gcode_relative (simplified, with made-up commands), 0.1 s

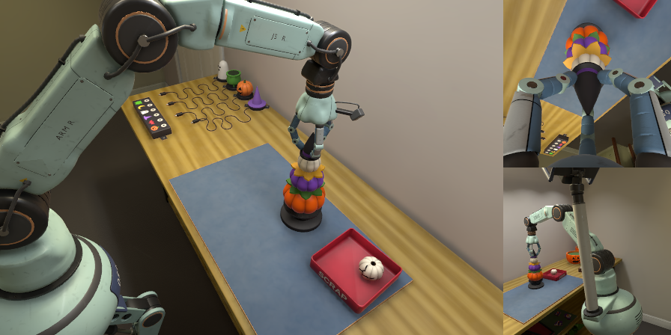R 586 -76 273, 0 0 -100, -100 -7 0, 31, tips 0 -23 146, 21 11 147, -19 13 146. Base. Camera 147 -530 746, 38 65 -66, 86 -51 -1

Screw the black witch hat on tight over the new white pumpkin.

G91 G1 X0.0 Y0.0 Z0.0 A0.0 B0.0 C0.5 S35.5
M100 (thumb) 0.0 -2.6 0.1
M100 (index) 2.3 1.0 0.1
M100 (middle) -1.4 1.1 0.1
